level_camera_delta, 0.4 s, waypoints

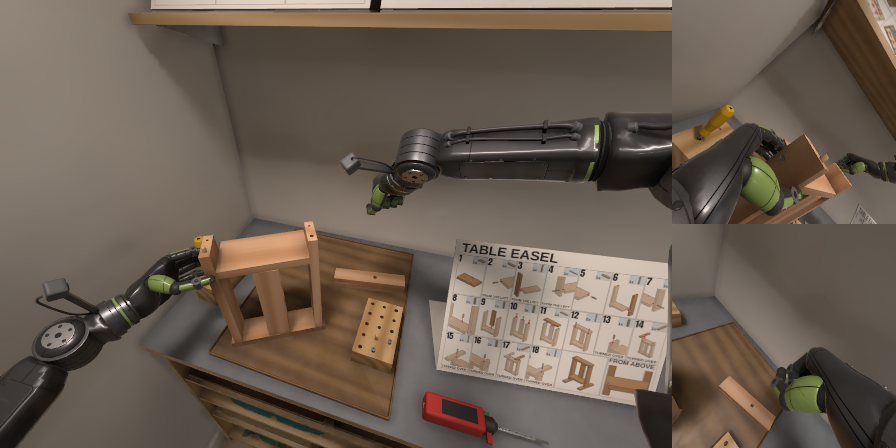R 95 363 491, -7 100 1, -3 -1 100, 0, tips 35 65 102, 20 42 64, 5 40 64, -10 38 59, -22 37 55. L -243 387 363, 97 0 22, 22 1 -97, 53, tips 16 -14 124, 20 -82 125, 4 -82 125, -12 -82 122, -27 -77 109. Base. Head -13 38. Camera 639, 0 61 79, 100 0 0

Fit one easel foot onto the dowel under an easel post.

R494655544501520497500t500500500i500500500r500500500l500500500 L500501500499500500485t504448479i500531493m501518496r501508499l500500500 B500500500
